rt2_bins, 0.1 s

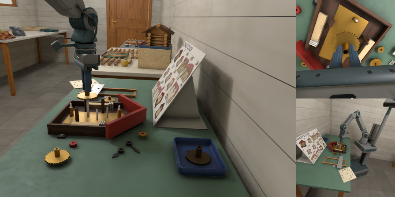R 542 65 947, 0 1 -100, -13 99 1, 14. Base. Camera 414 -680 1186, 41 84 -35, 91 -42 5

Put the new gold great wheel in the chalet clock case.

0 128 128 125 128 128 128 255 128 128 128
